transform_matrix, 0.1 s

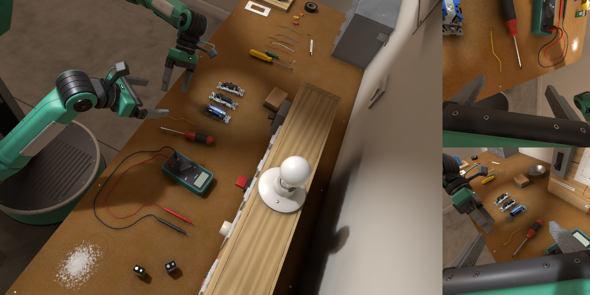R 671 73 228, 45 72 -53, 85 -52 1, 110. L 652 224 110, 10 -66 -74, -21 -74 63, 104. Camera 994 -384 895, -12 52 -85, 89 43 14
right matrix: 0.272 0.852 0.448 0.671 0.455 -0.524 0.720 0.073 0.848 0.008 -0.530 0.228; gripper: 0.110
left matrix: 0.972 -0.213 0.095 0.652 -0.098 -0.743 -0.663 0.224 0.212 0.635 -0.743 0.110; gripper: 0.104

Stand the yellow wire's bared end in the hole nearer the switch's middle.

right matrix: 0.272 0.852 0.447 0.671 0.455 -0.523 0.721 0.072 0.848 0.007 -0.530 0.228
left matrix: 0.982 -0.184 0.041 0.665 -0.133 -0.829 -0.543 0.208 0.134 0.528 -0.839 0.107; gripper: 0.092
